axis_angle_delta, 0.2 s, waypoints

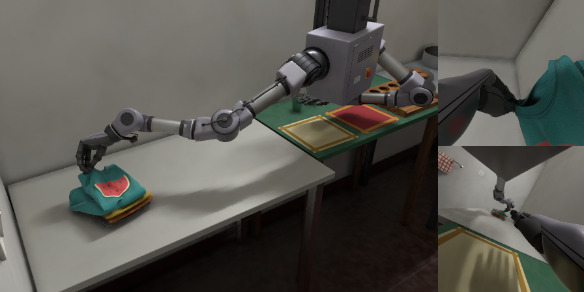R 108 -39 862, 9 60 -80, 36 72 59, 29, tips 55 104 74, 30 143 97, 5 154 102, -20 144 98, -44 122 85. L 418 912 933, -21 68 -70, -94 -33 -4, 0, tips 13 -43 125, 21 -52 126, 5 -46 125, -11 -47 122, -28 -48 109. Base. Camera -676 1438 1703, 58 -63 -52, -74 -67 -2

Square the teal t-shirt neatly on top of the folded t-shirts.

right position: 0.0 0.0 0.0; gripper: 2.9; index: 0.0 0.0 0.0; middle: 0.0 0.0 0.0; ring: 0.0 -0.1 0.0; little: 0.0 0.0 0.0
left position: -0.4 -0.3 0.7; rotation: -0.18 -0.37 0.91 2.7; gripper: 0.0; thumb: 0.7 -4.1 -2.4; index: -0.2 2.6 -1.3; middle: 0.0 1.1 -0.6; ring: 0.0 -0.1 0.0; little: 0.0 0.0 0.0
base: 0.0 0.0 0.0
